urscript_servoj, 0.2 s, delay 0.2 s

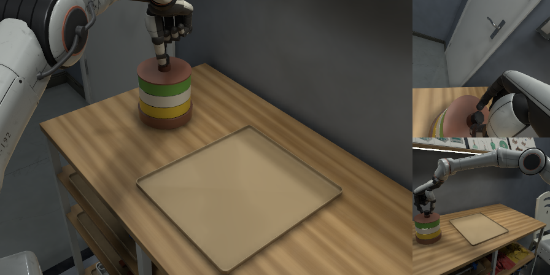R joints -49 57 46 -2 47 -32, 591 674 937, 3 -1 -100, 46 89 1, 20, tips 19 36 177, 25 91 178, 8 63 108, -14 58 97, -31 57 87. Torso joints 501. Camera 225 -346 1499, 35 71 -61, 91 -42 3
servoj([-0.8513, 0.9909, 0.8047, -0.0332, 0.8241, -0.5623])
rq_move(218)
set_thumb([0.019, 0.036, 0.177])
set_index([0.025, 0.091, 0.178])
set_middle([0.008, 0.063, 0.108])
set_ring([-0.014, 0.058, 0.097])
set_little([-0.031, 0.057, 0.087])
set_torso([0.501])

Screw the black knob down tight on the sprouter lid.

rq_move(250)
set_thumb([0.001, 0.048, 0.176])
set_index([0.041, 0.080, 0.178])
set_ring([-0.014, 0.058, 0.096])
